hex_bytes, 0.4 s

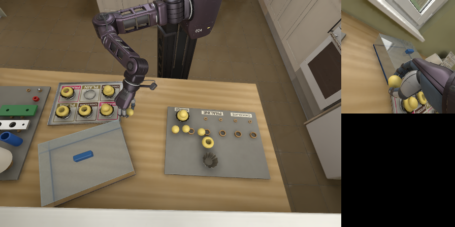R -130 642 357, 0 100 0, -56 0 -83, 27, tips 13 18 104, 20 58 105, 5 58 105, -9 35 50, -18 35 45. Base. Camera 770, 6 87 48, 100 -7 0

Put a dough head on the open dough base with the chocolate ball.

3A99F480080D7FFA70D86800800800800800800800800800800800800800800800800800800
